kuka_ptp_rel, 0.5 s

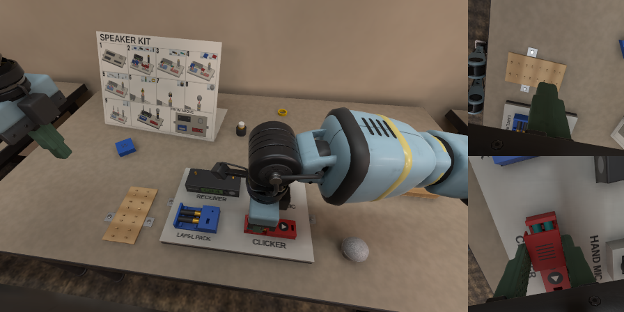R joints 114 18 -90 113 -97 90 5, 399 -18 65, 0 1 -100, 100 0 0, 35. L joints 132 73 -84 120 102 -103 -41, 414 359 212, 0 0 -100, 100 1 0, 0. Torso joints 363. Base. Camera 207 10 481, 66 9 -75, 13 -99 0

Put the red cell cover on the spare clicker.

R: PTP_REL {A1 0.18, A2 -1.30, A3 -0.82, A4 -1.28, A5 0.27, A6 1.23, A7 0.14}
R: GRIP(0.0)
